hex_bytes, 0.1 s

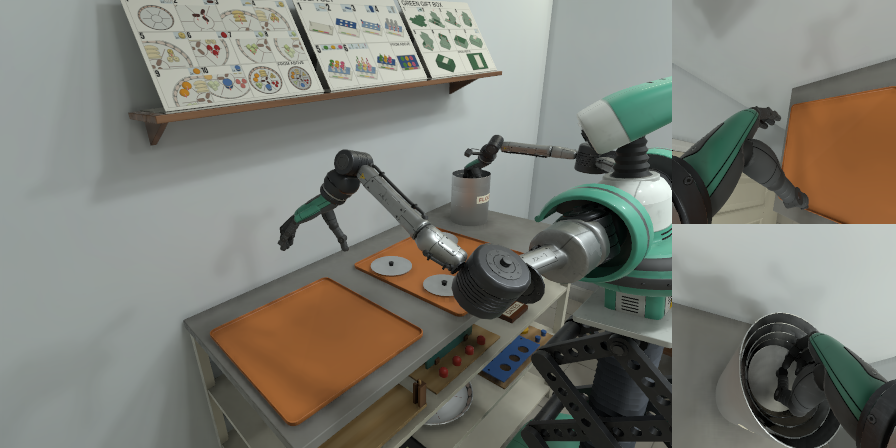R 538 514 1603, -4 100 0, -27 -1 96, 4, tips 16 33 107, 19 59 109, 6 45 63, -10 43 56, -22 42 51. L -73 372 803, 0 100 0, 95 1 -31, 96, tips 15 21 118, 21 -114 119, 4 -115 120, -12 -115 117, -28 -112 97. Base. Camera 664, -3 37 93, 100 7 0

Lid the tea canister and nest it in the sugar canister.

80380B7F2800800800EE18037F0800801817801800800800800800800800800800800800800800800800007800800800800800800800800800800800800800800800800800800
